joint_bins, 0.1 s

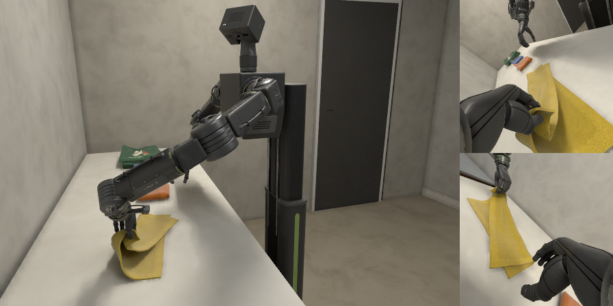R joints 23 60 -79 143 -12 -66 79, 321 -121 941, 14 13 -98, 95 25 17, 43, tips 12 11 104, 18 67 105, 3 68 105, -10 68 102, -23 70 92. L joints 71 47 -102 64 136 -62 -104, 515 254 912, 1 -7 -100, 16 98 -7, 0, tips 14 -40 102, 19 -53 107, 3 -47 105, -10 -43 102, -23 -43 92. Torso joints 842. Base. Camera 470 1158 1372, -27 -93 -24, -96 29 -2

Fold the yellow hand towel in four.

128 128 128 128 128 128 128 138 128 128 128 128 128 128 128 128 128 128 128 128 128 128 128 126 126 131 123 131 129 128 0 128 128 128 128 128 128 128 128 128 128 128 128 128 128 128 128 128 128 128
